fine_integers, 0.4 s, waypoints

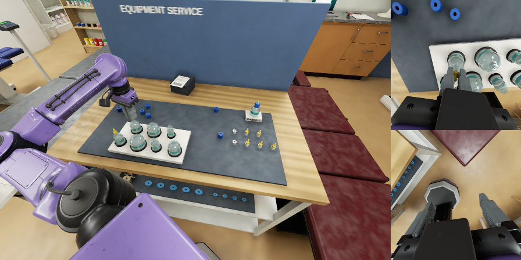R 401 -300 212, 0 0 -100, -8 -100 0, 94. L 304 576 123, 0 1 -100, 25 -97 -1, 12. Base. Head 41 48. Camera 110 52 570, 51 44 -74, 65 -76 0
40054,-30049,21225,31361,-1184,-18,9400,30356,57590,12326,-31116,-3935,0,1234,0,0,0,7123,8326

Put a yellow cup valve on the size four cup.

40023,-29972,21216,31383,-1165,-55,9400,30356,57590,10726,-31147,-3813,19,933,16,-5,-7,7117,8327
